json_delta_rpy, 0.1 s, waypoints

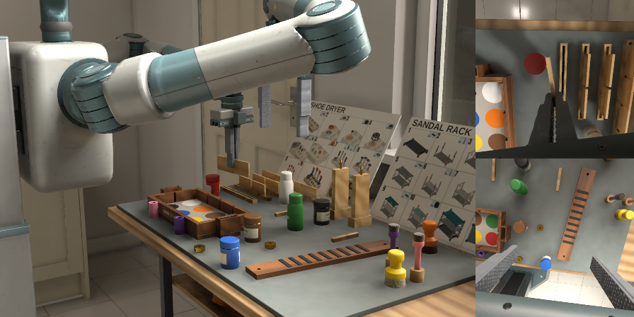R 458 -252 310, 0 0 -100, 0 -100 0, 128. L 612 227 119, 0 0 -100, 99 16 0, 4. Base. Camera -323 -1366 541, 50 84 -22, 86 -52 -1

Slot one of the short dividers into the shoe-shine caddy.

{"right": {"position": {"x": 0.0, "y": -0.5, "z": 0.5}, "rotation": {"roll": 0.0, "pitch": -0.1, "yaw": 0.0}}, "left": {"position": {"x": -41.2, "y": -10.2, "z": 10.0}, "rotation": {"roll": -0.4, "pitch": 0.2, "yaw": 21.5}, "grip": 0.00}, "base": {"forward": -0.1, "left": -0.4, "turn_left": 0.0}}
